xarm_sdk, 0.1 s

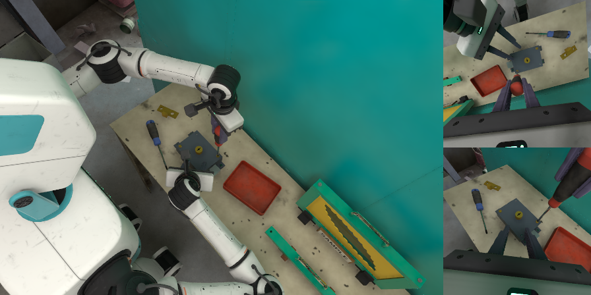R 402 -36 81, 48 38 -79, 61 -79 0, 42. L 488 -55 204, 0 0 -100, 21 98 0, 28. Base. Camera 158 -332 1049, 33 26 -91, 69 -72 4
right.set_servo_cartesian([401.8, -35.9, 80.8, -179.8, -38.0, 37.8])
right.set_gripper_position(281)
left.set_servo_cartesian([487.9, -54.9, 204.0, 179.9, 0.0, 167.9])
left.set_gripper_position(183)
base.move(0.0, 0.0, 0.0)

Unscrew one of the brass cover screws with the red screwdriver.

right.set_servo_cartesian([402.0, -35.8, 80.8, -179.8, -38.0, 37.8])
left.set_servo_cartesian([487.9, -54.9, 201.0, 179.9, 0.0, 189.9])
left.set_gripper_position(1)
